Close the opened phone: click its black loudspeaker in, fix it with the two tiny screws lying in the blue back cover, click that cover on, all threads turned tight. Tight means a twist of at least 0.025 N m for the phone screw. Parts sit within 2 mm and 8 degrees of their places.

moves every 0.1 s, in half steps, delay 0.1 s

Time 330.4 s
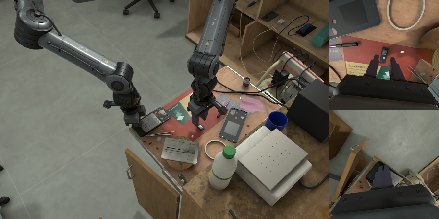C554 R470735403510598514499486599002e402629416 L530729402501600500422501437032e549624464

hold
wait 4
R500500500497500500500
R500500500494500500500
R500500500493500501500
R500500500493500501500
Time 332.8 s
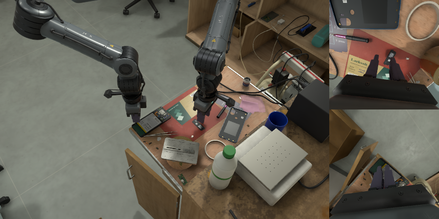C554 R470726403501600500491500600016e405621417 L535728406501600500444500417032e554625468

R497500500498400501500 L520498517500464500494
R500500500500396500500e515478508 L519498516500466500496
R501502502500396500500e501494502 L521498519500466500500
R500498500500396500500e501494502 L521496516500464500500
R499498498500398500500e500496500 L520496514500464500500
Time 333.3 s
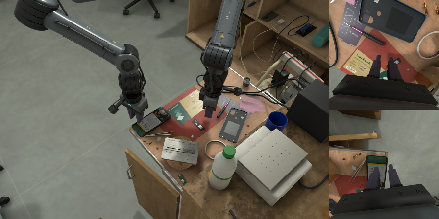C554 R469726403500600500413500550026e409614419 L541727410501600500476500403022e559626473

R499500498500398500500e500500500 L521498516500464500500
R500500500500396500500e500502500 L521498516500464500500
R503498500499402498500e496498498 L520498517501464502500
R511488501495430494500 L520498517501464502500
R520476502492456488500 L520498517500464500500
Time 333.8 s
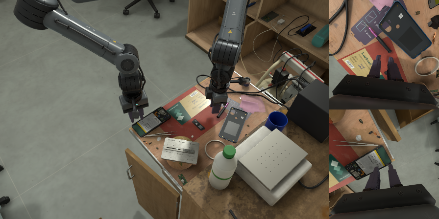C554 R470725403501600499409501459026e409613419 L547727415500600501511501401022e563627478

R523472502493468482500 L520498517500466500500
R523472502493472482500 L521498516500466500500
R524470503493474482500 L520496514500464500500
R525470505493474482500 L521496516500464500500
R524470503493472482500 L523498517500464500500
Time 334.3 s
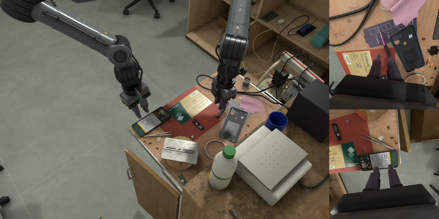C554 R476717403518598495426510433026e404607417 L553726419500600500544500410022e567628484

R524470503493472482500 L520498517500464500500e510494515
R524470503494472484500 L520498517500464500500e510494515
R524472503493472485500 L521498516500464500500
R525472505491472484500 L521498516500466500500
R524472506493472482500 L519500516500468500500
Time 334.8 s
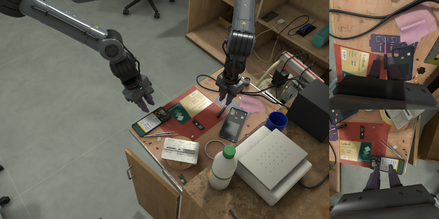C554 R483709405534594494449514415026e398602417 L559725424500600500572500431022e570628490

R522472505493472482500 L513514512500476500500
R522474505493472482500 L508524506500486500500
R522476505493472482500 L504516502
R522476505493472482500 L500506500
R522476505494472484500 L500500500500500500500
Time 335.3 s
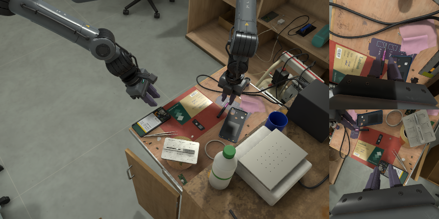C554 R489702406550587499476513404026e392600416 L562729426500600500582500443022e571630492

R524476506494472484500 L500500500
R524476506491472484500
R521476506491472484500
R521476506493472482500
R522478507493472482500
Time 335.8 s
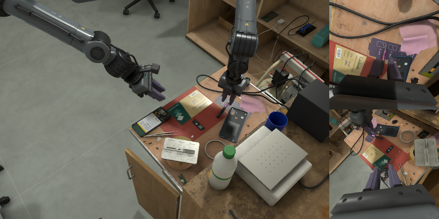C554 R496695408562578509505507400026e389600415 L562729426500600500582500443022e571630492

R522478507493472482500e489520493
R519478507494474484500e489520493
R511486504497484490500e497512497
hold
hold
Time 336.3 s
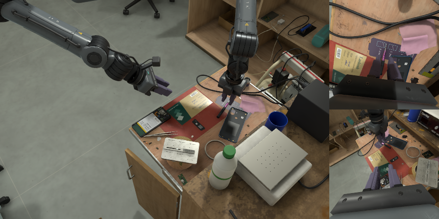C554 R500690409568571518526500403026e387603414 L562729426500600500582500443022e571630492

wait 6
R501502502
hold
hold
hold
L502512499500500500495
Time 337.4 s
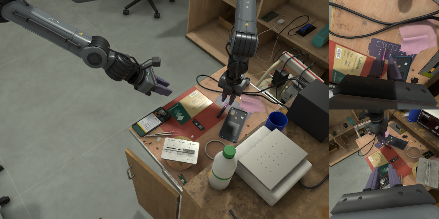C554 R500690409569570518526500403026e387604414 L562729426500600500582500443022e571630492

L502522499
L500524500
L498524501
L500522500
L499518498
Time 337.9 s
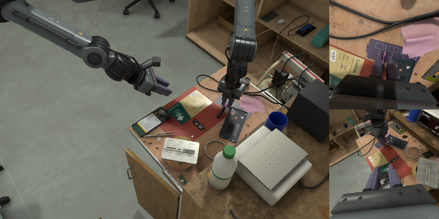C554 R500690409569570518526500403026e387604414 L562735426500600500582501443017e570632491

hold
L500506500500500500494
hold
L500500500500500500497
hold
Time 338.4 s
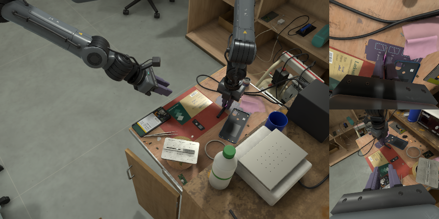C554 R500690409569570518526500403026e387604414 L562736426500600500582500443009e569633490

L500500500500500500497
hold
hold
L500474500
R503502500 L497450500
L492448496497502503500
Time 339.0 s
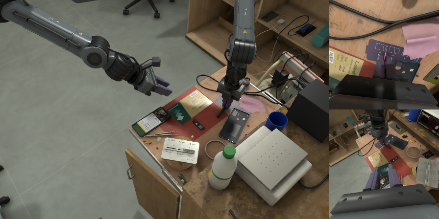C554 R500690409569570518526500403026e387604414 L562734426500600500582500443008e570632491

R504502502 L484456493494508508500
R501504502 L468466490490514513500
R501504502 L457474487489518518500
R503502500 L450480485486522520500e508492519
R503502500 L446480483484524521500
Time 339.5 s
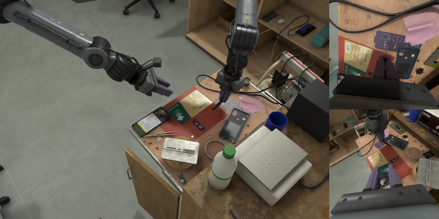C554 R501691410569570518526500403026e388604414 L555723424490599494576504435008e573629496

R504502502 L445480484484524521500
R503502500 L445482484485524523500
R503502500 L447480484485524523500
R503504500 L447480484483524523500
L446480486483524523500
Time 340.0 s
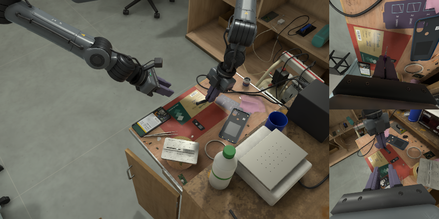C554 R502692410569570518526500403026e389605414 L540717419468593485558507419008e574629499

R503502500 L444480487485524523500
R503502500 L445478484485524523500
L447478484484524521500
R503502500 L447480487484524521500e495502494
R503504500 L451480489486520520500
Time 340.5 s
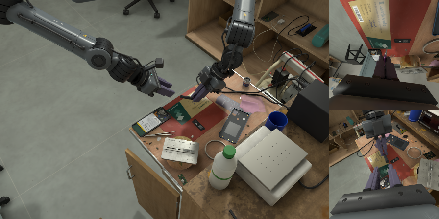C554 R503692410569570518526500403026e390606414 L524712415445581482536504407008e574631499

L471486493490512513500
L490496498
hold
hold
hold
R514514504
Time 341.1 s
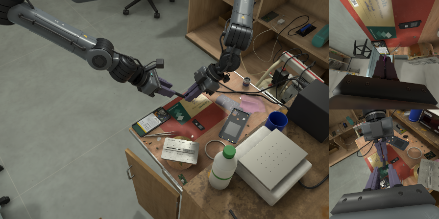C554 R503693410569570518526500403026e390606414 L518709414435574482526500404008e573631498

R528530508
R534534513
R532532510
R531534508
R531532508
